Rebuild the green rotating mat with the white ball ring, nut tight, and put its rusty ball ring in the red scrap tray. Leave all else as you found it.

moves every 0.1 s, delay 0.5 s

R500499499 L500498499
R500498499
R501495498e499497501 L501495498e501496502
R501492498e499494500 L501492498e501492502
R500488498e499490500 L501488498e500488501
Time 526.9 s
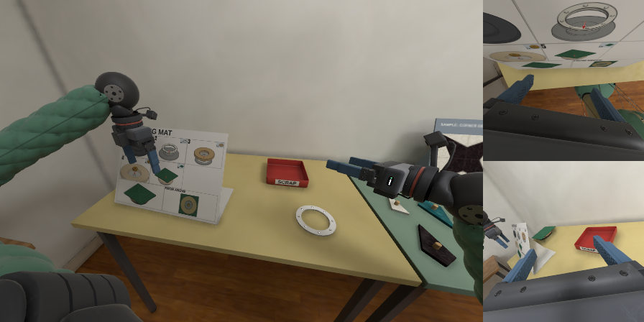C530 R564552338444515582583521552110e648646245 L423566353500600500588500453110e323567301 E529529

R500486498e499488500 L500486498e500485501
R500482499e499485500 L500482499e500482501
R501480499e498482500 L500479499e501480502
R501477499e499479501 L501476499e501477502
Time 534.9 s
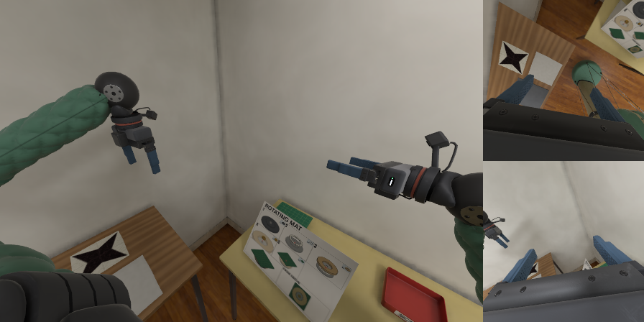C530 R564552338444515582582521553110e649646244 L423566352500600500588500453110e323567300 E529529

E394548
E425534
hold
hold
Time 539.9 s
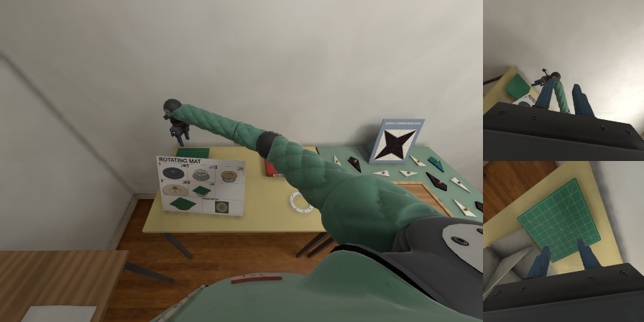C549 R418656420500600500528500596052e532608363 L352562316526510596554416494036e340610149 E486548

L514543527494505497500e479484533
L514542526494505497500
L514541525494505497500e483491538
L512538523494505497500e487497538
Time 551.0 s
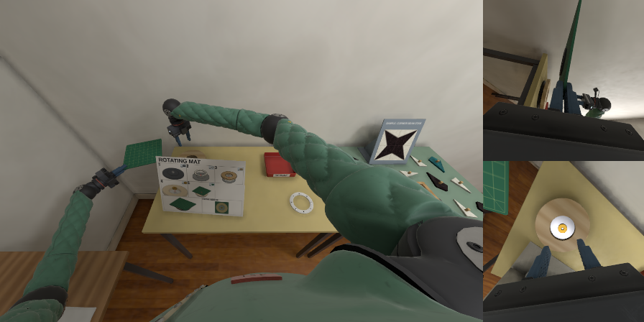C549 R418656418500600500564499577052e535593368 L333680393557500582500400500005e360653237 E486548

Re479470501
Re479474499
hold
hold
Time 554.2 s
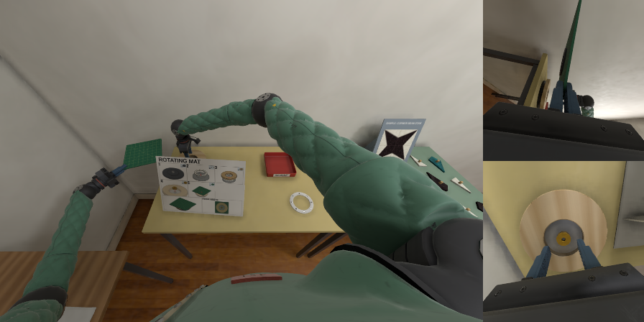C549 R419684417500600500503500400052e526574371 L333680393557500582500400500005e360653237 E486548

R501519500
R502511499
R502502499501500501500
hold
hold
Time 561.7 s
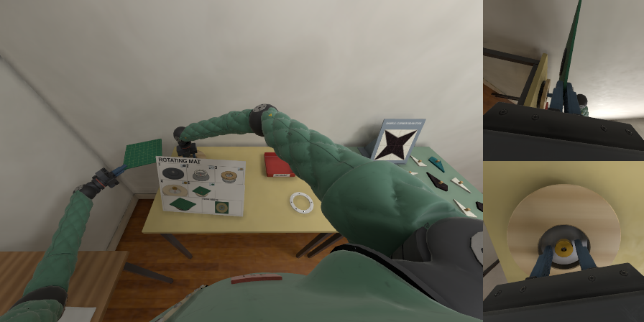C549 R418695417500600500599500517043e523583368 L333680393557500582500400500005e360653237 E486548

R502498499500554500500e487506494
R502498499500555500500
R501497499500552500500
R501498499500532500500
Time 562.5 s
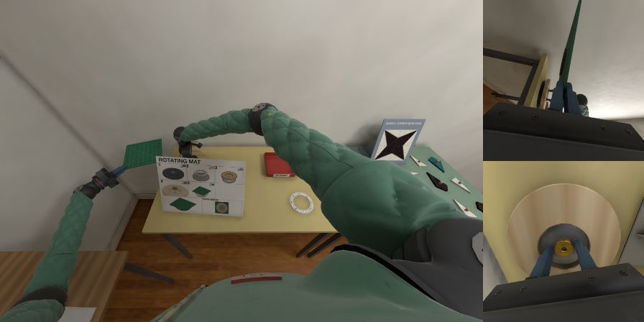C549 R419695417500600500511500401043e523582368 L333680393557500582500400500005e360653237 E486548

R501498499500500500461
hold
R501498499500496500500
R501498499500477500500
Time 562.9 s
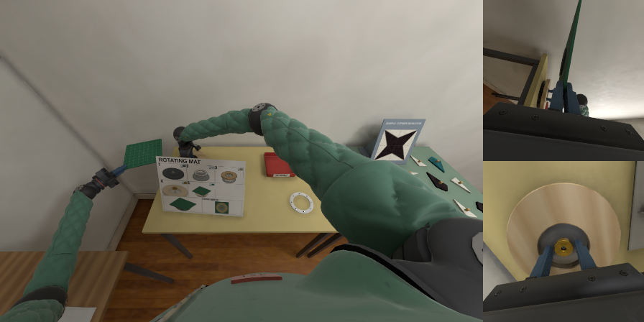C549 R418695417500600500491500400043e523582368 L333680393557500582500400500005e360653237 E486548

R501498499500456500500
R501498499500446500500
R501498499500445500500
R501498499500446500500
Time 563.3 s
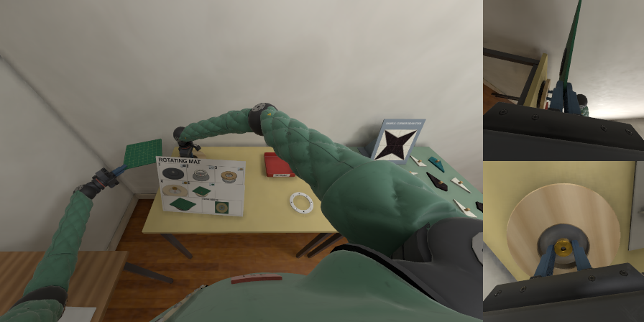C549 R418695417500600500492500400033e523582368 L333680393557500582500400500005e360653237 E486548

R501498500500446500500
R501498500500445500500
R501498500500444500500
R501498500500445500500
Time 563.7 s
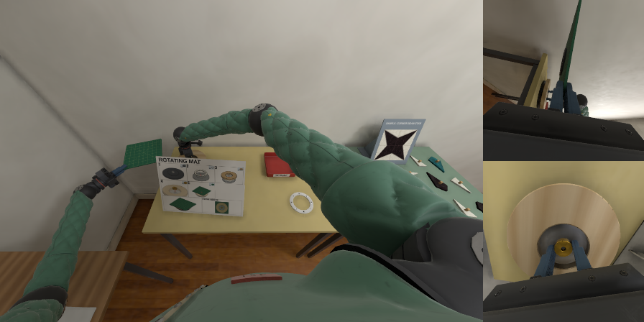C549 R418695417500600500553500415033e523582368 L333680393557500582500400500005e360653237 E486548

R501498500500444500500
R501498500500445500500e485506495
R500498500500445500500
R500498500501446500500
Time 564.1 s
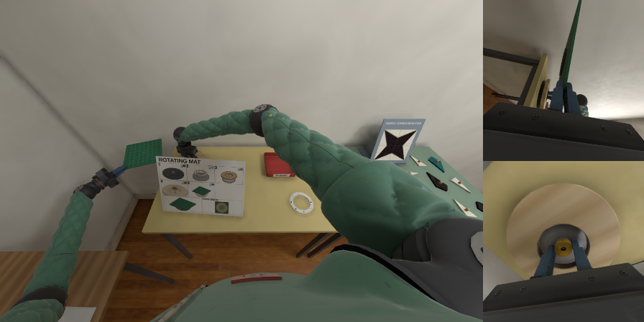C549 R418695417500600500600500491033e524583368 L333680394557500582500400500005e360653237 E486548

R500498500501444500500
R500498499500445500500
R500498499500445501500
R500498499500445501500
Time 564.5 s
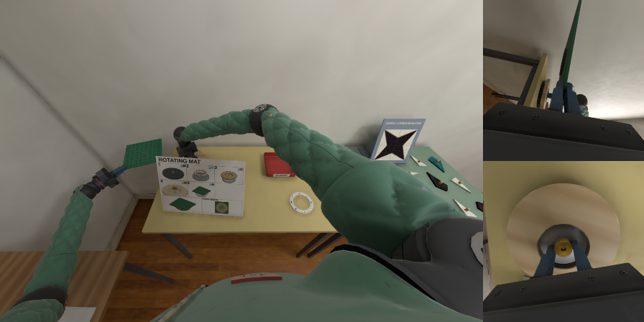C549 R419694417500600500581500559033e523583369 L333680394557500582500400500005e360653237 E486548

R500498499500445500500
R500498499500445500500
R500498499500445501500
R500498499500445501500
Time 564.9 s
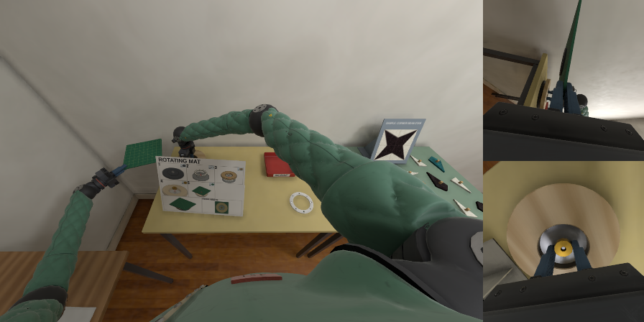C549 R419694417501600500511500599033e523583368 L333680394557500582500400500005e360653237 E486548

R500498498500445500500
R500498498500445500500
R500498498500445500500
R501498498499444500500
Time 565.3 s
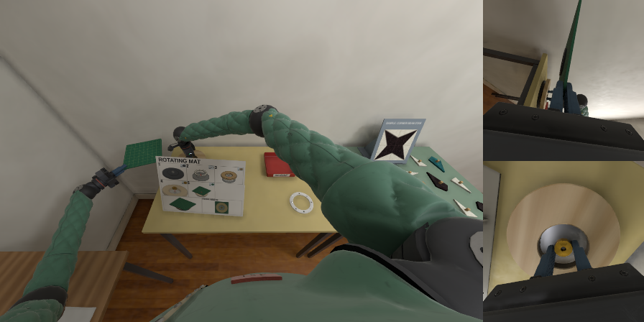C549 R419694417501600500435500576033e523584368 L333680393557500582500400500005e360653237 E486548

R501498498499445500500
R501498498500446500500e487506494
R501498498500449500510
R501498498500467500500
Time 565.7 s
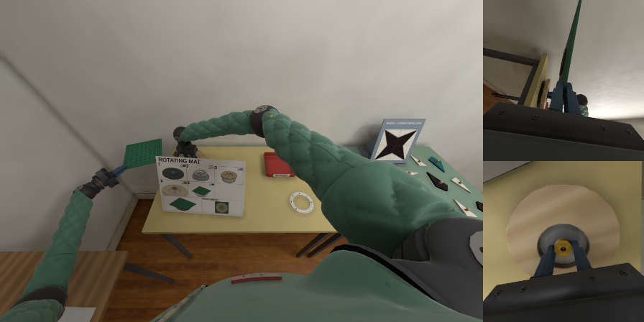C549 R418694417500600501400500504033e524584368 L333680393557500582500400500005e360653237 E486548

R501498498500488500500
hold
R502498500
hold
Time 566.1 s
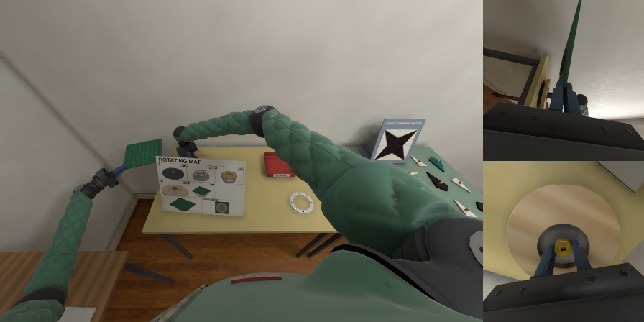C549 R418694417500600500429500430033e524584368 L333680393557500582500400500005e360653237 E486548

hold
hold
R501498499500523500500
R501498499500545500500
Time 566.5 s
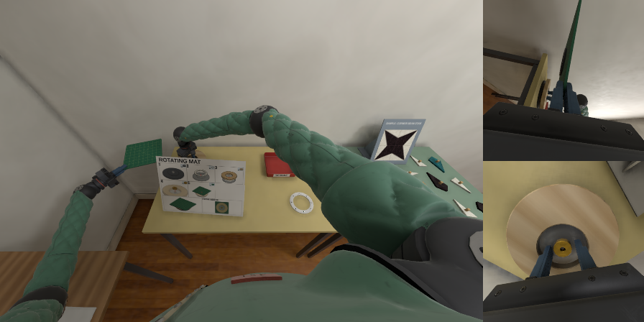C549 R418694416500600500444500417043e524584368 L333680393557500582500400500005e360653237 E486548

R501498499500554500500
R502498499500556500500
R502498499500555500500
R502498499501556500500
R501498499501555500500e488505494
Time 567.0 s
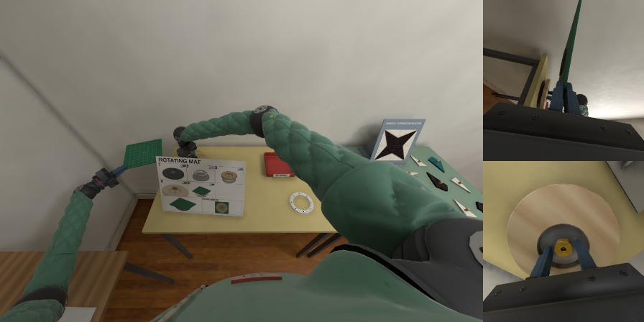C549 R418694417500600500427500432043e524584368 L333680393557500582500400500005e360653237 E486548

R501498499500554501500
R501497499500554501500
R502498499500555500500
R501498499500556500500
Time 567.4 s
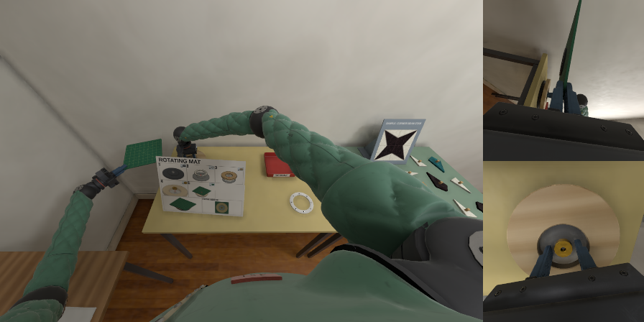C549 R419694417500600500400500508043e524585368 L333680393557500582500400500005e360653237 E486548

R501498499500555500500
R501498499500555500500e487505494
R501498499500555500500
R501497499501555500500
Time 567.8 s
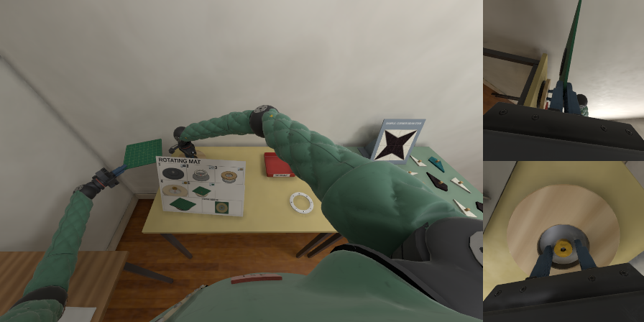C549 R419694417500600500429500571043e524584368 L333680393557500582500400500005e360653237 E486548

R502498499501555500500
R502498499500556500500
R501498499500556500500
R501498499500555500500
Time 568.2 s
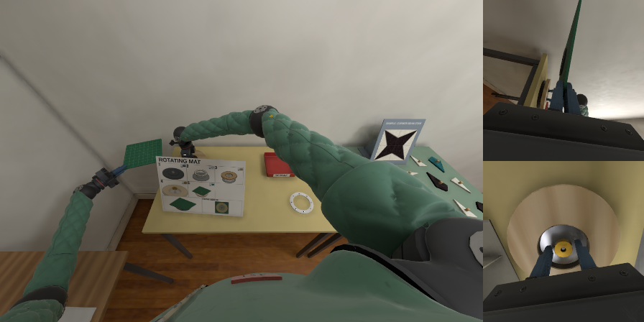C549 R418694417500600500515500599043e523583368 L333680393557500582500400500005e360653237 E486548

R501498499500555500500
R502498499500555500500
R502498499501554500500e487505495
R502498499501555500500
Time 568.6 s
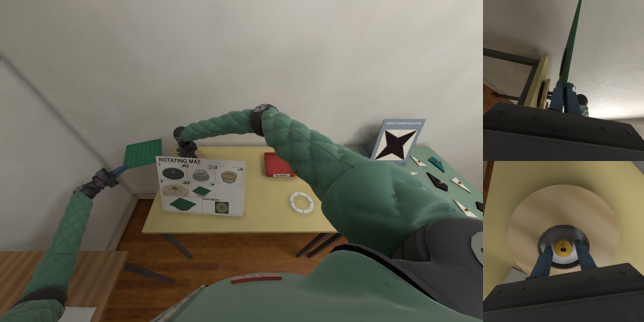C549 R419694417500600500583500556043e524583368 L333680393557500582500400500005e360653237 E486548

R501498499500555500500
R501498499500555500500
R501498499500554500500
R501498499500555501500
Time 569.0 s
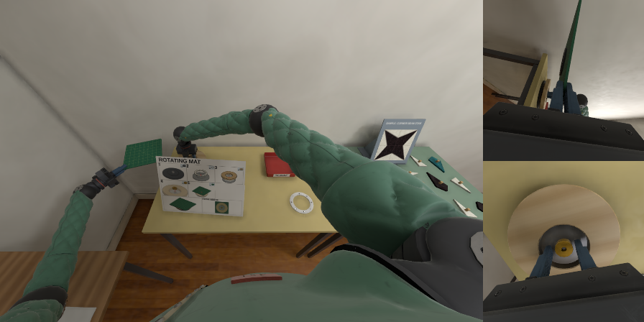C549 R418694417500600500599500489043e524583368 L333680393557500582500400500005e360653237 E486548

R501498499500551501500
R501498499500531500500
R501498498500512500500
hold
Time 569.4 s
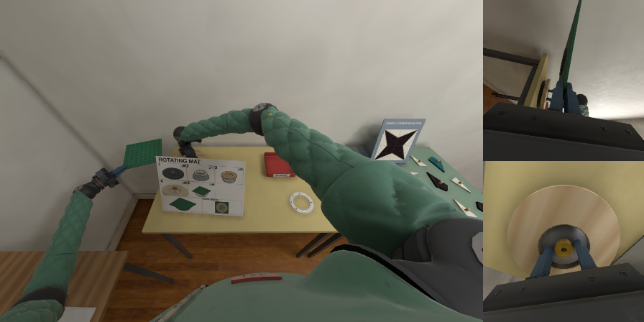C549 R419694417500600500559500419043e523582368 L333680393557500582500400500005e360653237 E486548

R502498499500500500460
R502498499500500500460
R501498499500500500460
R501498499500500500490
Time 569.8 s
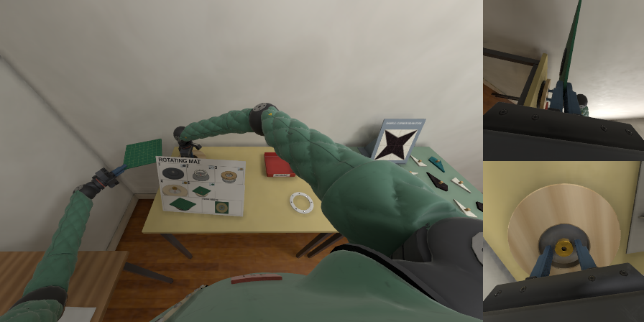C549 R418694417500600500493500400043e523582368 L333680393557500582500400500005e360653237 E486548

R501498499500496500490
R501498499500477500490
R501498499500456500500e487507494
R501498499500447500500
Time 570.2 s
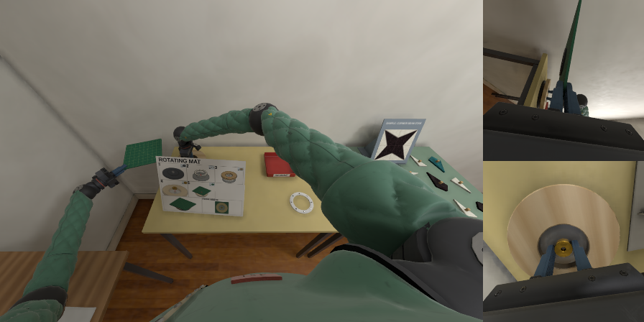C549 R419694417500600500493500400033e523582369 L333680393557500582500400500005e360653237 E486548

R501498499500446500500
R501498499500444500500
R501498499500445500500
R501498499500446500500
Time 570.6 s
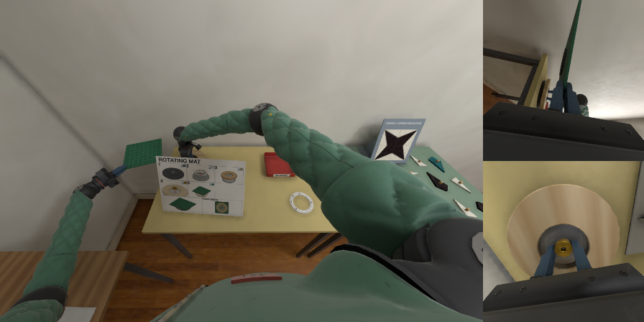C549 R419694417500600500507500400033e523582368 L333680393557500582500400500005e360653237 E486548

R501498499500446500500
R501498499500446500500
R501498499500446500500
R501498499500446500500
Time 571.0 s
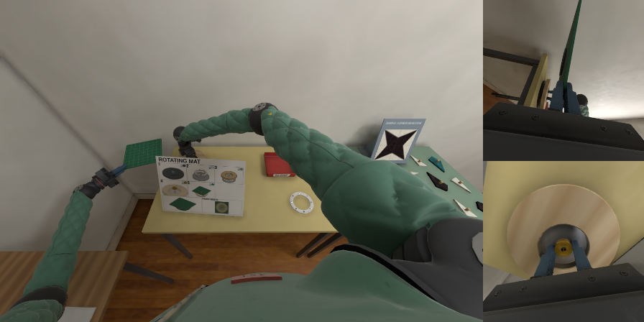C549 R419694417500600500578500437033e523582369 L333680393557500582500400500005e360653237 E486548

R501498499500445500500
R501498499500445500500
R501498499500446500500
R501498499500444500500e486506494
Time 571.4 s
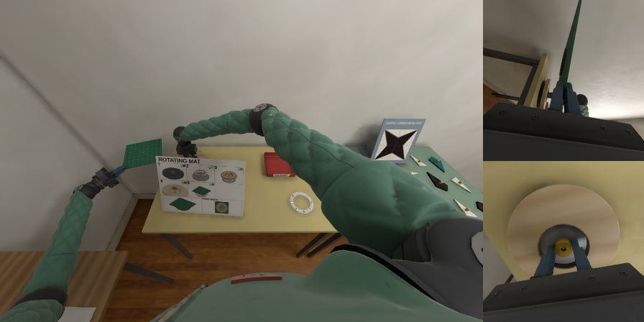C549 R418694417500600500599500514033e524583368 L333680393557500582500400500005e360653237 E486548

R501498499500444500500
R501498499500446500500
R501498499500444500500
R501498499500445500500
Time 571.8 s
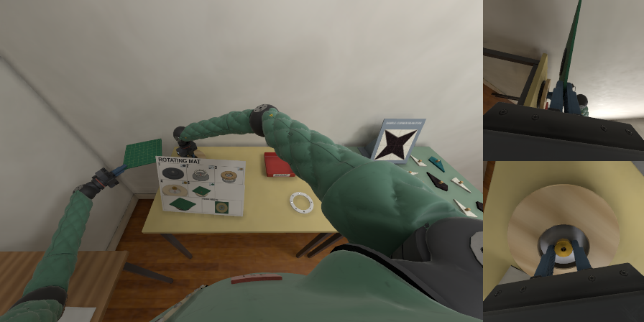C549 R418694417500600500559500581033e524583368 L333680393557500582500400500005e360653237 E486548

R501498499500445500500
R501498499500446500500
R501498499500444500500
R501498499500445500500
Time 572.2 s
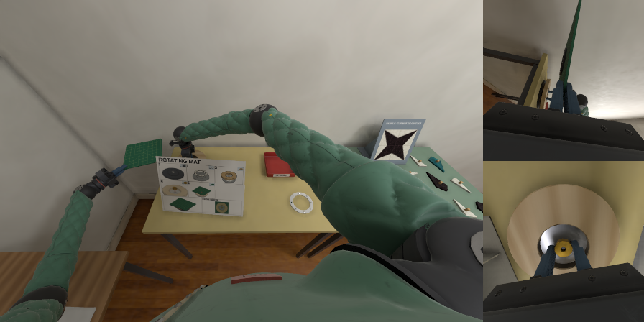C549 R418694417500600500470500595033e524583368 L333680393557500582500400500005e360653237 E486548

R501498499500446500500
R501498499500446500500
R501498499500445500500
R501498499500444500500
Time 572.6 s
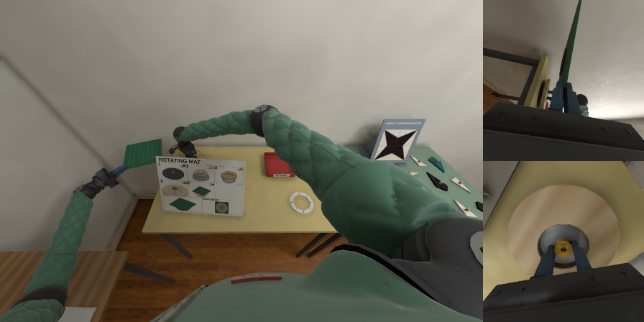C549 R418694417500600500414500552033e524584368 L333680393557500582500400500005e360653237 E486548

R501498499500449500510
R501498499500467500500
R501498499500488500500
R502498500
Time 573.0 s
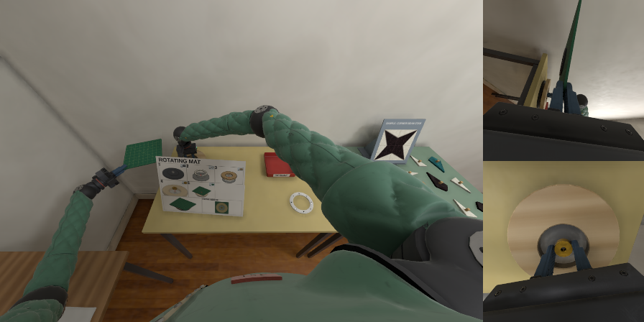C549 R418694417500600500404500473033e524584368 L333680393557500582500400500005e360653237 E486548

hold
hold
hold
hold
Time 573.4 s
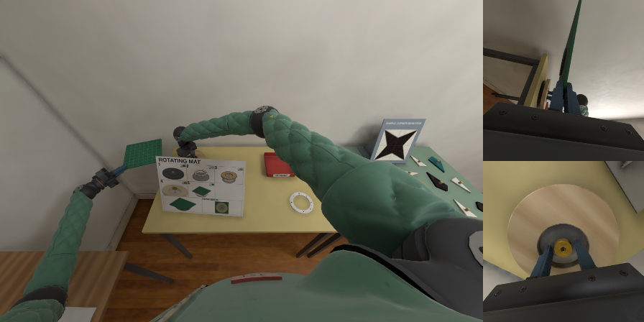C549 R418694417500600500443500418043e524585368 L333680393557500582500400500005e360653237 E486548

R501498499500523500500e487505494
R501498499500546500500
R501498499500555500500
R502498499500554500500
R502497499500554500500
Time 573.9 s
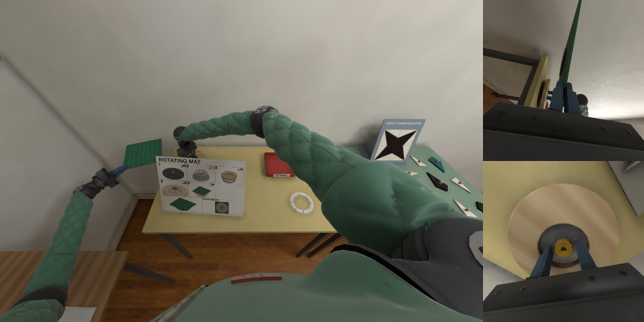C549 R419694417500600500444500417043e524585368 L333680393557500582500400500005e360653237 E486548

R501497499501555500500
R501498499501555500500
R501498499500555500500
R502498499500554501500e486506496
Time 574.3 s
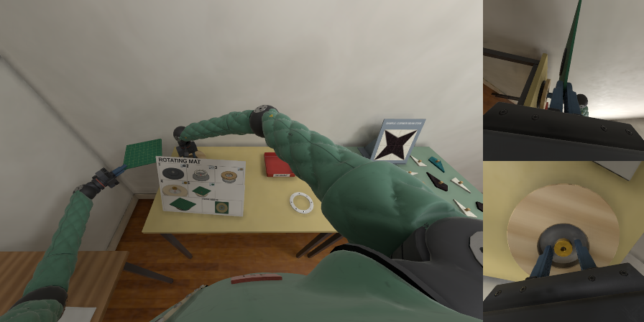C549 R418694417500600500409500458043e524584368 L333680393557500582500400500005e360653237 E486548

R501498499500555501500
R501498499500556500500
R502499498500556500500
R502498499500555500500
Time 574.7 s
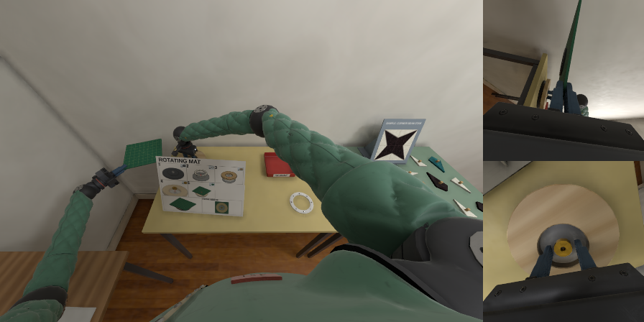C549 R418694417500600500411500546043e524584368 L333680393557500582500400500005e360653237 E486548

R502498499500554500500
R501498499500555500500
R501498499501555500500
R501498499501556500500
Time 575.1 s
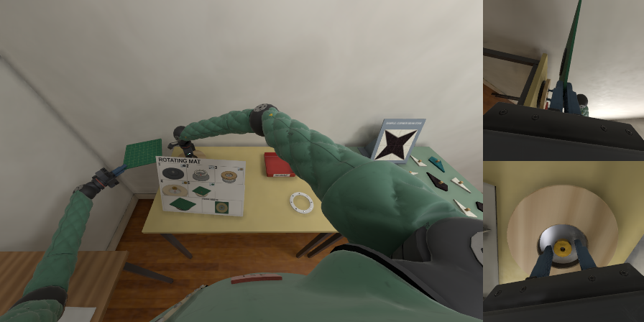C549 R418694417500600500464500593043e524583368 L333680393557500582500400500005e360653237 E486548

R501498499500555500500
R502498499500555500500
R502498499500555500500e487505494
R501498499500555500500
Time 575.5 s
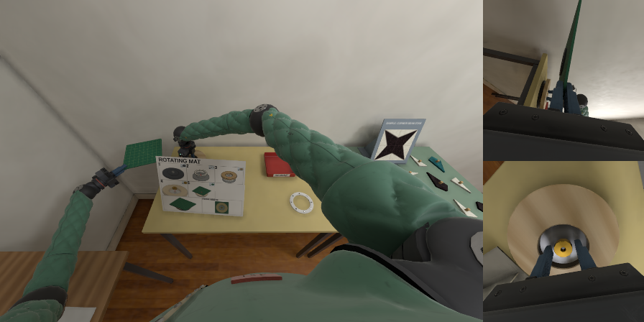C549 R419694417500600500544500590043e524583368 L333680393557500582500400500005e360653237 E486548

R501497499500555500500
R501498498500554500500
R501498499500555500500
R501498499500556500500
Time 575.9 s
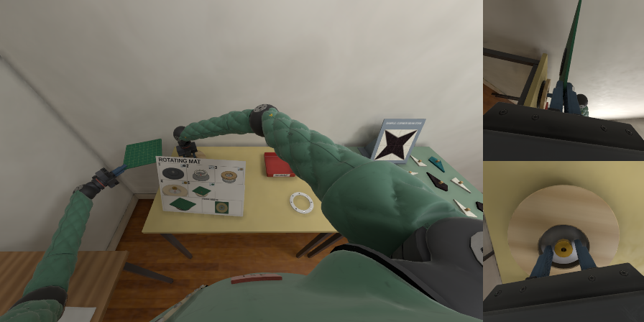C549 R419694417500600500596500528043e524583368 L333680393557500582500400500005e360653237 E486548

R502498499501555500500
R501498499501555500500
R501498499500552500500
R501498499500532500500
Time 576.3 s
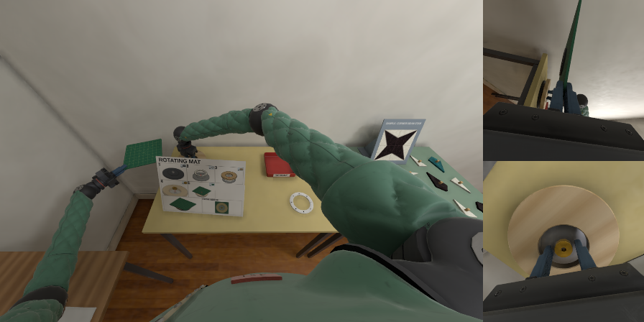C549 R419694417500600500587500450043e523582369 L333680393557500582500400500005e360653237 E486548

R501498499500511500500
hold
R502498499500500501460
R502498499500500501460
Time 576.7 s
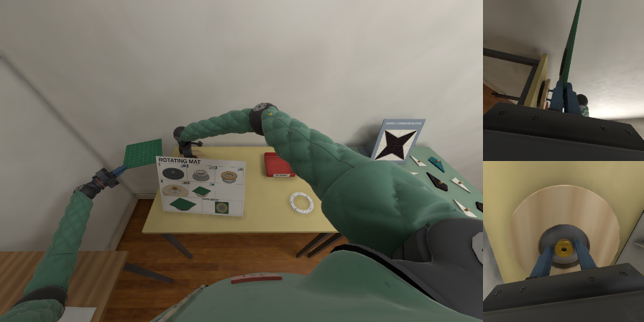C549 R419694417500600500521500402043e523582369 L333680393557500582500400500005e360653237 E486548

R502498499500500500460
R501498499500500500465
R501498499500496500500
R501498499500477500500
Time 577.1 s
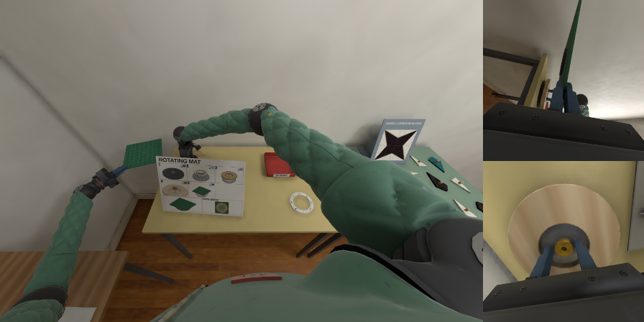C549 R419694417500600500493500400043e523582368 L333680393557500582500400500005e360653237 E486548

R501498499500456500500
R501498499500446500500e487507494
R501498499500446500500
R501498499501446500500
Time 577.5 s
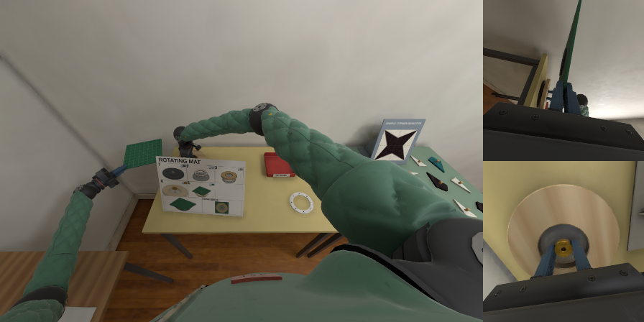C549 R419694417500600500493500400032e523582369 L333680393557500582500400500005e360653237 E486548

R501498499500445500500
R502498499500445500500
R501498499500446500500
R501498499500444500500
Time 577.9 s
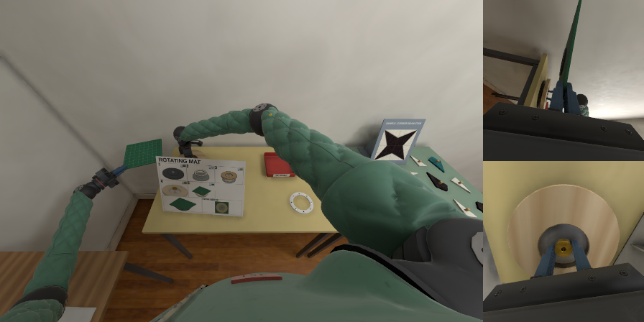C549 R418694417500600500554500416032e523582369 L333680393557500582500400500005e360653237 E486548

R501498499500446500500
R502498499500446500500
R502498499500445500500
R502498499500445500500
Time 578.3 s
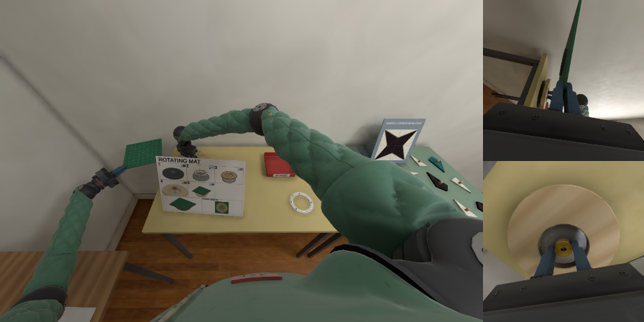C549 R419694417500600500596500471032e524582369 L333680393557500582500400500005e360653237 E486548

R501498499500445500500
R501498499500445500500
R501498499500444500500e487506494
R502498499500445500500
